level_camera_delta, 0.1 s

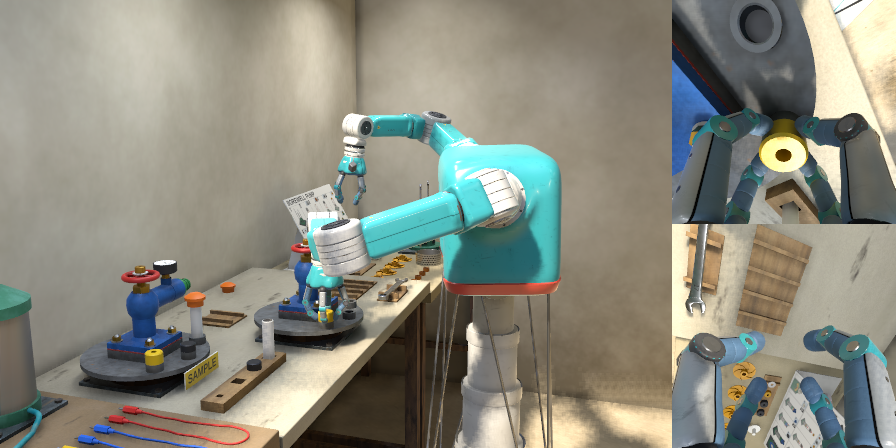R 30 331 2120, -14 99 1, -67 -11 73, 46, tips 0 -30 123, 30 0 123, 0 30 123, -30 0 123. L -34 529 1632, 0 100 3, 99 0 -13, 29, tips 0 21 122, 21 0 122, 0 -21 121, -21 0 121. Base. Camera 605, 0 19 98, 100 2 0

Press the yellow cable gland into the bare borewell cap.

R498500500500500500500t500499500i500500500m500501500r500500500 L501507500500500499485t500475486i467500478m500533478r533500478 B500500500
